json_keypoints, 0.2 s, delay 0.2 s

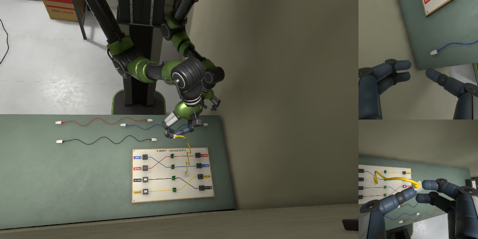R 601 109 486, 51 -37 -78, 5 -89 45, 3, tips 0 -11 130, 12 14 130, -12 2 127. L 330 378 179, 36 44 -82, -33 -77 -55, 24, tips 0 21 130, 12 -20 131, -12 -20 131. Base. Camera 844 -7 1162, -41 19 -89, 7 98 18
{"right": {"points": [539.2, 152.9, 578.8, 600.2, 118.9, 480.5, 601.2, 98.8, 490.6], "thumb": [0.0, -11.4, 130.1], "index": [11.5, 14.1, 130.2], "middle": [-11.5, 2.2, 127.3]}, "left": {"points": [286.7, 326.2, 278.3, 322.6, 361.7, 167.2, 337.3, 395.3, 191.4], "thumb": [0.0, 21.1, 129.7], "index": [11.5, -20.0, 130.7], "middle": [-11.5, -20.1, 131.0]}, "base": [0.0, 0.0, 0.000]}

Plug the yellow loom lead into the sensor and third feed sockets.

{"right": {"points": [495.7, 210.0, 655.3, 566.1, 178.8, 562.8, 564.2, 160.1, 569.7], "thumb": [0.0, -5.5, 127.1], "index": [11.5, 3.1, 124.1], "middle": [-11.5, 2.4, 127.1]}, "left": {"points": [287.0, 325.8, 278.1, 322.9, 361.3, 167.1, 337.6, 395.0, 191.3], "thumb": [0.0, 20.8, 129.6], "index": [11.5, -20.3, 130.5], "middle": [-11.5, -20.5, 131.1]}, "base": [0.0, 0.1, 0.000]}
